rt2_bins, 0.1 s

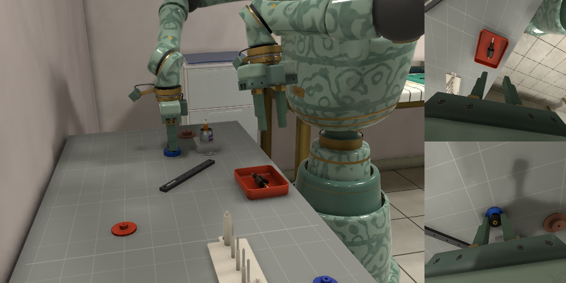R 516 -22 28, -1 0 -100, -20 -98 0, 24. L 377 253 142, 0 26 -97, -100 1 0, 35. Base. Camera 778 968 399, -33 -88 -34, -93 36 -3

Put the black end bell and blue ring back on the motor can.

0 128 128 135 128 128 133 223 128 128 128 128 128 128 175 128 128 128
